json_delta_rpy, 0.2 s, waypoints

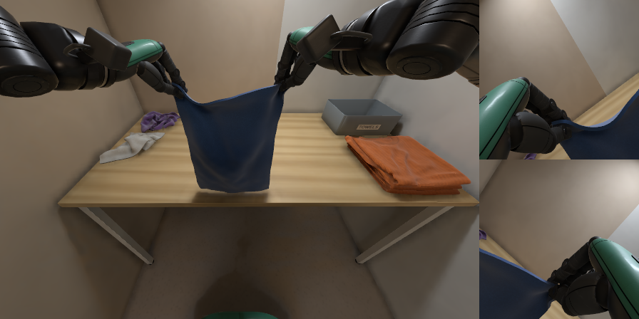R 497 -89 403, 54 20 -82, 77 28 58, 0, tips 16 43 123, 23 52 126, 5 47 125, -13 47 122, -28 49 109. L 500 133 388, 52 -28 -81, -78 22 -58, 0, tips 17 -42 125, 23 -53 127, 6 -50 126, -13 -47 122, -28 -49 110. Base. Head 0 34. Camera 142 0 506, 75 0 -66, 0 -100 0

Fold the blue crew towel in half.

{"right": {"position": {"x": -9.3, "y": 0.3, "z": -9.0}, "rotation": {"roll": -0.1, "pitch": 0.2, "yaw": 0.0}, "thumb": {"thumb_x": 6.0, "thumb_y": 37.9, "thumb_z": -23.7}, "index": {"index_x": -4.9, "index_y": -27.4, "index_z": -14.3}, "middle": {"middle_x": -0.1, "middle_y": -11.0, "middle_z": -6.5}, "little": {"little_x": 0.1, "little_y": 0.5, "little_z": 0.0}}, "left": {"position": {"x": -9.4, "y": -0.2, "z": -10.4}, "rotation": {"roll": -0.9, "pitch": 0.5, "yaw": 0.0}, "thumb": {"thumb_x": 4.4, "thumb_y": -43.2, "thumb_z": -27.1}, "index": {"index_x": -5.1, "index_y": 29.1, "index_z": -14.9}, "middle": {"middle_x": -0.1, "middle_y": 12.5, "middle_z": -7.7}, "ring": {"ring_x": 0.0, "ring_y": 0.1, "ring_z": 0.0}, "little": {"little_x": 0.0, "little_y": -0.8, "little_z": 0.0}}, "base": {"forward": 0.0, "left": -0.1, "turn_left": 0.0}, "head": {"pan": 0.0, "tilt": -0.1}}
